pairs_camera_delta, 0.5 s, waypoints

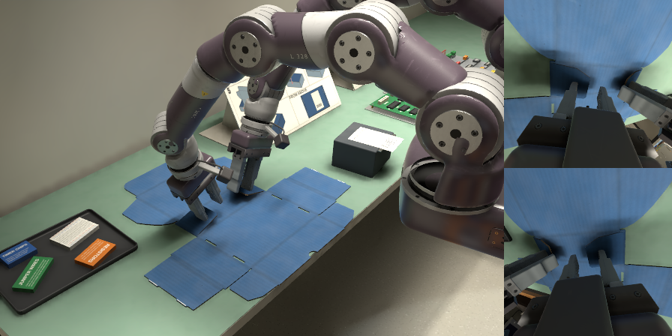R -25 38 1206, -25 94 25, 61 -5 79, 40. L -92 79 1138, 25 64 73, 59 -69 41, 40. Base. Camera 701, 0 -85 -52

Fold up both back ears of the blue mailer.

R: position x=+10 y=-15 z=+4 rotation rx=+3.4 ry=+1.5 rz=-2.2 grip=+1 | L: position x=-10 y=-4 z=-15 rotation rx=-3.7 ry=-1.6 rz=+2.8 grip=+1 | base forward=+0 left=+0 turn_left=+0.0
